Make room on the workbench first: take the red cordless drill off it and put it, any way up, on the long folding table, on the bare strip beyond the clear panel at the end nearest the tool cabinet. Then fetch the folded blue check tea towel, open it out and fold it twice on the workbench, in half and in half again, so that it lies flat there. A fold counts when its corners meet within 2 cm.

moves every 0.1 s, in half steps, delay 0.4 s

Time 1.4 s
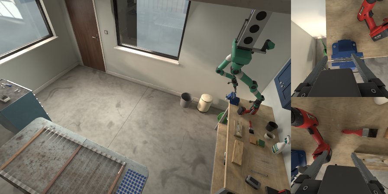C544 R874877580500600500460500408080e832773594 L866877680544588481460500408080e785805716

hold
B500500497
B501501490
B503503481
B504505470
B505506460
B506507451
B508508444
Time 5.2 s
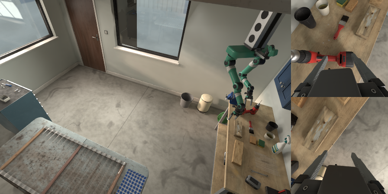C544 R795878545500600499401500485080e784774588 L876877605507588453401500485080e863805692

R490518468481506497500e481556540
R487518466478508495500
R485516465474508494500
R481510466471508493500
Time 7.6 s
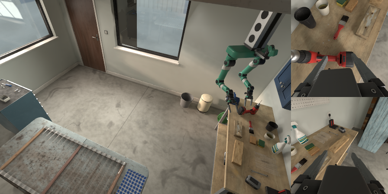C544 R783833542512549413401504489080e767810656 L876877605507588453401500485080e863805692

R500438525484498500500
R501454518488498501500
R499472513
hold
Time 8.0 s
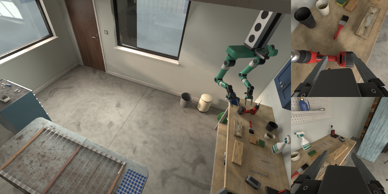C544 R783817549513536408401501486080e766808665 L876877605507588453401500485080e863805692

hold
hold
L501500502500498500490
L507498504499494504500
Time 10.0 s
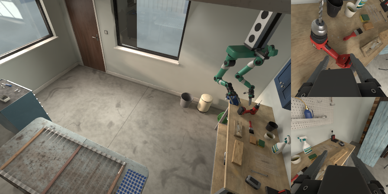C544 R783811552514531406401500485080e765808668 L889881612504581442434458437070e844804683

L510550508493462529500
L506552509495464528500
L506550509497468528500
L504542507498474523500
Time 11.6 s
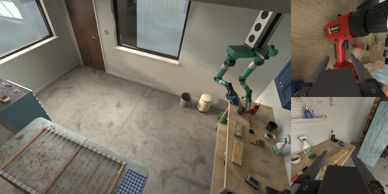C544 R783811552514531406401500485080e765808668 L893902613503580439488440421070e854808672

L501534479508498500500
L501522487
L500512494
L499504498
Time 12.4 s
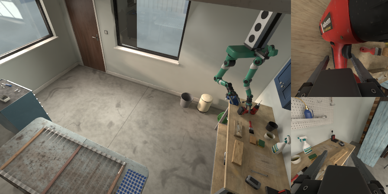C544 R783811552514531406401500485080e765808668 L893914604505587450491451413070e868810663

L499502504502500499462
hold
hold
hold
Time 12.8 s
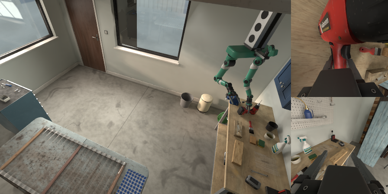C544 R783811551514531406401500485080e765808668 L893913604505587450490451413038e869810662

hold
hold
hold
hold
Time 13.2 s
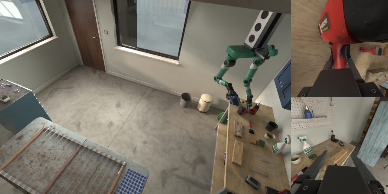C544 R783811551514531406401500485080e765808668 L893914604505587451490451413038e869810662

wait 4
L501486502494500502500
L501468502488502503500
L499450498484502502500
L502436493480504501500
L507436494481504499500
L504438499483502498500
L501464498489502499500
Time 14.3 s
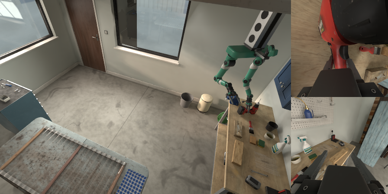C544 R783811552514531406401500485080e765808668 L892912605503585448490449415037e867810664

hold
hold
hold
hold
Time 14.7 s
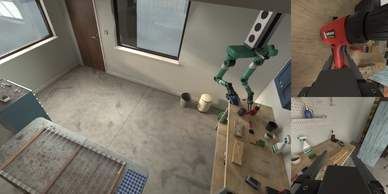C544 R783811552514531406401500485080e765808668 L893901604503579439489440421042e860809671

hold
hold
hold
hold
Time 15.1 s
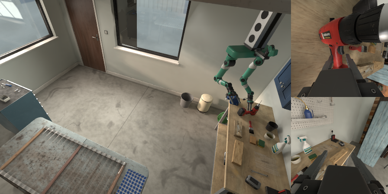C544 R783811552514531406401500485080e765808668 L893901604502579439488439421042e859809671

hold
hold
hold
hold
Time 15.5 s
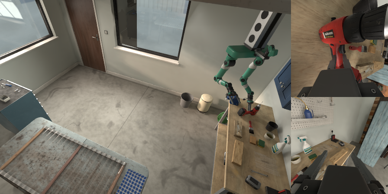C544 R783811552514531406401500485080e765808668 L893901604502579439488439421013e859809671

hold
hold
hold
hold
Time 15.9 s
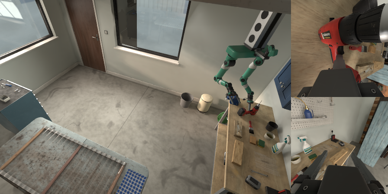C544 R783811552514531406401500485080e765808668 L893901604502579439488439421000e860809671

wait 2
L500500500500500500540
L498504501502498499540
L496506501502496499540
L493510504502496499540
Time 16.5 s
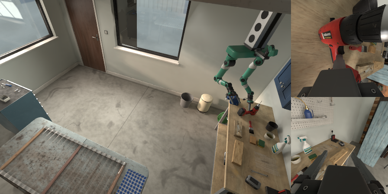C544 R783811552514531406401500485080e765808668 L893901604502579439488439421000e860809671

L491510504502496499540
L493510504504496499529
L493510504
L493512504504496501500
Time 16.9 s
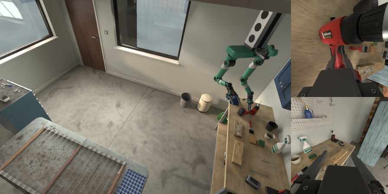C544 R783811552514531406401500485080e765808668 L893901604503579439489440421034e860809671

L492512502504496501500
L495516497506496500500
L496522493508496500500
L500532484511496501500
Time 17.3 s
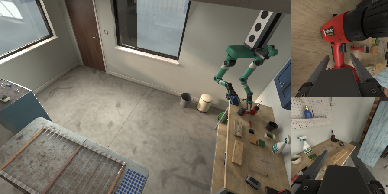C544 R783811552514531406401500485080e765808668 L892903604505580441490441420070e860809672

L502540477515496500500
L503542472515498500500
L502538475512498499500
L502526483
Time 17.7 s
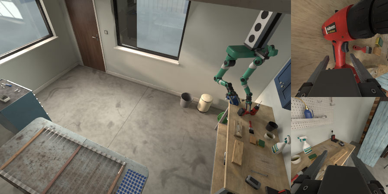C544 R783811552514531406401500485080e765808668 L891906604506582444493444417070e861809671

hold
hold
L500502500501500502460
L500500500500500500460
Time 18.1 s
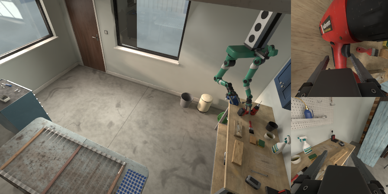C544 R783811552514531406401500485080e765808668 L891913600507586450494450413070e868810663

L500500500500500500460
L498500501500500500460
L500500500500500500460
L501500502500500500461
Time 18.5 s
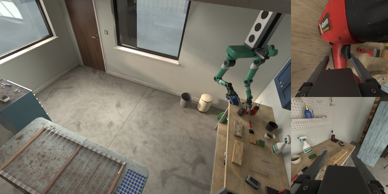C544 R783811552514531406401500485080e765808668 L891914599507587451494451413070e869810660

hold
hold
hold
hold
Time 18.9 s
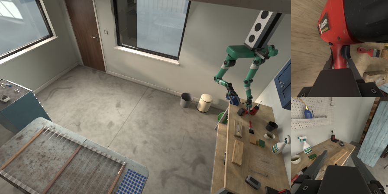C544 R783811551514531406401500485080e765808668 L891913599507587451494451413038e869810660

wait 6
L501486502494500502500
L500468500490502501500
L499450498484502500500
L504436491481504499500
L506436492481504497500
L504436499485502498500
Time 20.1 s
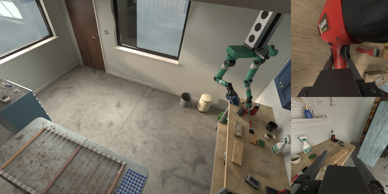C544 R783811552514531406401500485080e765808668 L891913600507586450494450413037e869810661

L502452501489502497500
hold
hold
L504494499
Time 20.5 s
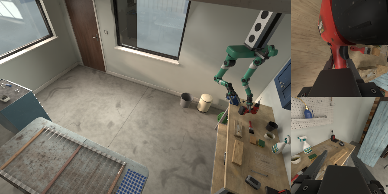C544 R783811552514531406401500485080e765808668 L891905599505581442493442419036e864810668

L504494499
hold
R502500499
hold
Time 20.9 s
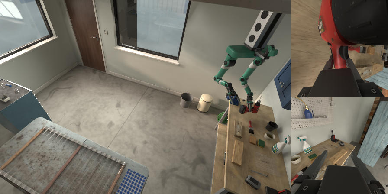C544 R782811552514531406401500485080e765808668 L891900599505579439492440421036e861809672

L504496501
hold
hold
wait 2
L504484491498504492500
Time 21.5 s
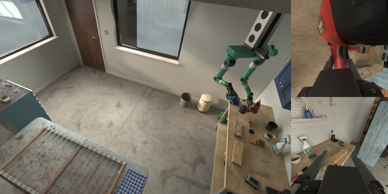C544 R783811552514531406401500485080e765808668 L891900599505579439492440421036e861809672

L507472478496512486500
L507456463495520481500
L508444450492528475500
L508434442489530472500
L505426439488532470500
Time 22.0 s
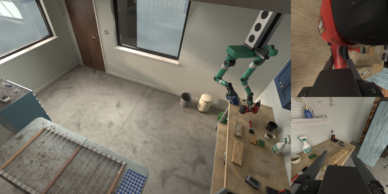C544 R783811552514531406401500485080e765808668 L891900599505579439491439421036e861809672

L502422437488532468500
L498418436488534468500
L496414437487532466500
L492410438488532468500
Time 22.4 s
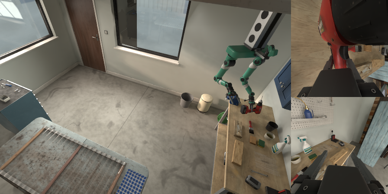C544 R783811552514531406401500485080e765808668 L892893592506576435473439426036e862809672

L491408440485530467500
L487404443485530467500
L484402446483530467500
L480398447483530465500
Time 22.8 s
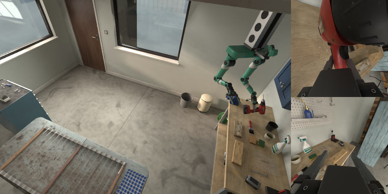C544 R783811552514531406401500485080e765808668 L891882581506571429449442437036e862809673

L476394448483528465500
L475392451483526465500
L472388456483524465500
L471384460481524466500
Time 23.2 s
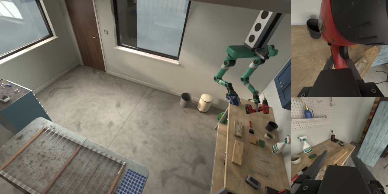C544 R783811552514531406401500485080e765808668 L889867572506564423428450452036e863809673

L466380463481524466500
L465376468478524464500
L462372473478522464500
L461368477476520465500
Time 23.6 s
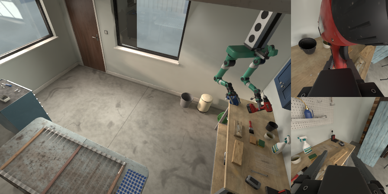C544 R783811552514531406401500485080e765808668 L884849563506554416411464471036e864809673

L459364484474518465500
L458362488475518467500
L460362496473516468500
L461370502474514472500
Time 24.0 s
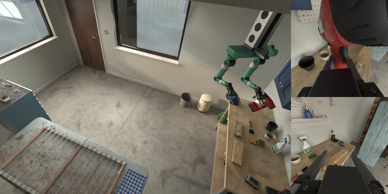C544 R783811552514531406401500485080e765808668 L879830558505543410403482486036e865809674

L466390505479510476500
L475416507485506483500
L486446504491504490500
hold
